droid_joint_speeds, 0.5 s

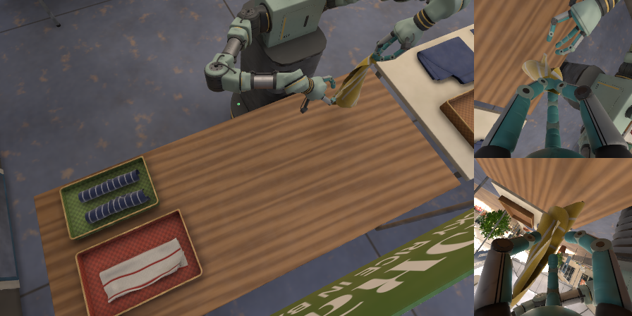R joints 105 48 -91 109 139 -56 -109, 490 -61 261, 12 78 -61, -99 9 -7, 44, tips 0 -30 147, 26 15 147, -26 15 147. L joints 129 13 -100 45 -89 139 -122, 509 62 442, -17 -39 -90, -36 -83 43, 0, tips 0 7 148, 7 0 147, -8 -5 149. Torso joints 258. Base. Camera 933 -688 1203, -34 16 -93, 42 91 1

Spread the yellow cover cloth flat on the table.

[-0.04, 0.00, 0.03, 0.03, 0.06, -0.02, -0.02, 0.69, 0.000, 0.000, 0.000, 0.000, 0.000, 0.000, 0.000, 0.000, 0.000, 0.02, -0.01, -0.05, 0.02, -0.01, 0.10, -0.27, 0.85, 0.000, 0.000, 0.000, 0.000, 0.000, 0.000, 0.000, 0.000, 0.000, 0.000, 0.000, 0.000, 0.000]
